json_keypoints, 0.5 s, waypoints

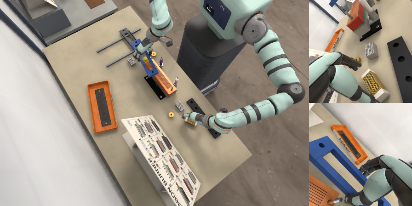R 547 13 175, 0 0 -100, 100 -9 0, 47, tips 13 9 105, 18 68 105, 3 69 105. L 486 396 54, 0 0 -100, -54 84 0, 79, tips 13 7 104, 18 -84 106, 3 -86 105. Base. Camera 780 454 940, -18 -26 -95, -85 53 2
{"right": {"points": [546.9, 13.3, 295.0, 514.1, 15.9, 174.9, 580.5, 9.7, 175.1], "thumb": [12.9, 9.4, 104.6], "index": [18.1, 68.5, 105.2], "middle": [3.4, 68.9, 105.3]}, "left": {"points": [486.2, 396.0, 173.7, 459.5, 437.1, 53.5, 513.4, 354.1, 53.9], "thumb": [12.5, 6.6, 104.4], "index": [17.8, -84.4, 105.8], "middle": [3.2, -85.7, 105.4]}, "base": [0.0, 0.0, 0.000]}

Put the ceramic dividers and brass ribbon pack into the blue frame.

{"right": {"points": [511.7, 111.1, 302.2, 486.7, 110.4, 182.0, 538.4, 112.1, 182.4], "thumb": [13.8, 28.9, 101.5], "index": [17.8, 55.5, 103.4], "middle": [3.4, 61.0, 103.9]}, "left": {"points": [486.0, 396.1, 173.8, 459.5, 437.0, 53.6, 513.2, 354.2, 54.1], "thumb": [12.7, 6.8, 105.0], "index": [17.9, -85.3, 106.0], "middle": [3.2, -86.5, 105.8]}, "base": [0.0, -0.1, 0.000]}
